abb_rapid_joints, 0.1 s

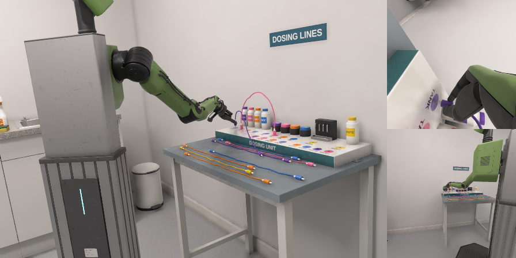R joints 40 23 52 -36 -45, 719 -474 882, 28 -73 -62, 93 35 0, 3, tips 17 34 125, 16 58 126, 7 45 63, -10 43 56. Torso joints 696. Base. Camera -1098 -558 1220, 97 17 -19, 15 -98 -9
MoveAbsJ [40.3,22.8,52.4,-36.2,-44.5], vmax, fine, tool0;
g_MoveTo 3.0;
Set_thumb [17.2,33.6,124.5];
Set_index [15.7,58.2,125.6];
Set_middle [6.6,45.1,62.8];
Set_ring [-10.2,42.8,55.8];
Set_torso [695.9];
Set_base [0.0,0.0,0.0];

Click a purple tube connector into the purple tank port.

MoveAbsJ [39.8,22.8,52.8,-35.6,-44.9], vmax, fine, tool0;
g_MoveTo 0.2;
Set_thumb [17.0,40.7,122.7];
Set_index [16.4,50.9,123.4];
Set_middle [6.6,45.1,63.6];
Set_ring [-10.2,42.7,56.0];
Set_base [-0.1,0.0,0.0];
